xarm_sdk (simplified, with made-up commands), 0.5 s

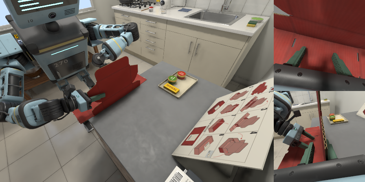R 600 -20 111, 1 96 -27, 100 1 8, 30. L 552 95 18, 66 1 -75, 1 -100 0, 75. Base. Camera 1047 -163 532, -55 46 -70, 68 73 -5
right.set_servo_cartesian([599.7, -20.2, 110.6, 163.9, -73.5, 106.0])
right.set_gripper_position(230)
left.set_servo_cartesian([552.4, 95.4, 18.1, -180.0, -41.4, 0.5])
left.set_gripper_position(582)
base.move(0.0, 0.0, 0.0)

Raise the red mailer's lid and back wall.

right.set_servo_cartesian([650.5, -28.2, 106.6, 235.6, -68.4, 36.6])
right.set_gripper_position(229)
left.set_servo_cartesian([554.9, 96.6, 3.3, -179.6, -40.1, 0.8])
left.set_gripper_position(580)
base.move(-0.1, 0.1, 0.0)
